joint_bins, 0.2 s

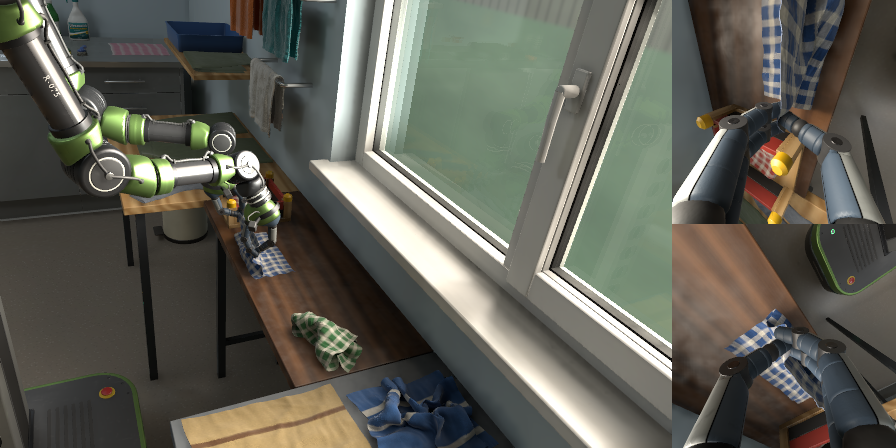R joints -20 13 70 -29 -63 -121, 555 -90 78, -8 5 -100, -86 51 10, 0, tips 0 0 143, 12 -2 144, -12 8 147. L joints -15 11 75 3 -97 15, 560 103 88, 48 0 -87, -87 1 -49, 0, tips 0 3 144, 12 -3 146, -12 -4 146. Torso joints 779. Base. Camera 183 -1211 822, 41 77 -48, 90 -42 10

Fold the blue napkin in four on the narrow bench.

132 141 103 130 138 128 0 128 128 128 128 128 128 128 128 128 131 146 96 129 135 125 0 128 128 128 128 128 128 128 128 128 128 128 128 128
